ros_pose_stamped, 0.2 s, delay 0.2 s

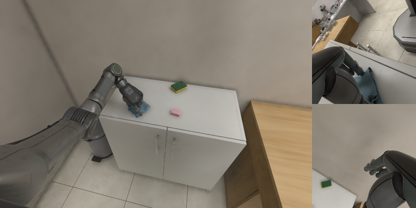R 709 -35 798, 0 0 -100, 100 0 0, 114, tips 18 -13 147, 25 124 148, 5 125 149, -15 125 145, -33 123 122. L 713 272 19, 14 -10 -98, 48 88 -2, 55, tips 17 -3 151, 18 -99 153, 8 -52 77, -11 -48 70, -25 -48 63. Head 13 45. Camera 137 20 681, 69 15 -71, 22 -98 0
right_pose: {position: {x: 0.7092, y: -0.0350, z: 0.7983}, orientation: {x: -0.707, y: -0.707, z: 0.002, w: 0.000}}
right_gripper: {position: 0.1142}
right_thumb: {thumb_x: 0.0177, thumb_y: -0.0127, thumb_z: 0.1470}
right_index: {index_x: 0.0251, index_y: 0.1241, index_z: 0.1484}
right_middle: {middle_x: 0.0047, middle_y: 0.1246, middle_z: 0.1491}
right_ring: {ring_x: -0.0149, ring_y: 0.1251, ring_z: 0.1447}
right_little: {little_x: -0.0334, little_y: 0.1230, little_z: 0.1224}
left_pose: {position: {x: 0.7127, y: 0.2717, z: 0.0188}, orientation: {x: 0.245, y: 0.966, z: -0.031, w: 0.082}}
left_gripper: {position: 0.0546}
left_thumb: {thumb_x: 0.0175, thumb_y: -0.0028, thumb_z: 0.1507}
left_index: {index_x: 0.0180, index_y: -0.0987, index_z: 0.1530}
left_middle: {middle_x: 0.0078, middle_y: -0.0517, middle_z: 0.0771}
left_ring: {ring_x: -0.0115, ring_y: -0.0482, ring_z: 0.0696}
left_little: {little_x: -0.0252, little_y: -0.0482, little_z: 0.0627}
head: {pan: 0.220, tilt: 0.779}

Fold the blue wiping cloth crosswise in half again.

right_pose: {position: {x: 0.7092, y: -0.0353, z: 0.7986}, orientation: {x: -0.707, y: -0.707, z: 0.002, w: 0.000}}
left_pose: {position: {x: 0.7119, y: 0.2704, z: 0.0183}, orientation: {x: 0.245, y: 0.966, z: -0.030, w: 0.080}}
left_gripper: {position: 0.0525}
left_thumb: {thumb_x: 0.0182, thumb_y: -0.0049, thumb_z: 0.1515}
left_index: {index_x: 0.0186, index_y: -0.1036, index_z: 0.1522}
left_middle: {middle_x: 0.0078, middle_y: -0.0527, middle_z: 0.0755}
left_ring: {ring_x: -0.0121, ring_y: -0.0509, ring_z: 0.0667}
left_little: {little_x: -0.0253, little_y: -0.0492, little_z: 0.0607}
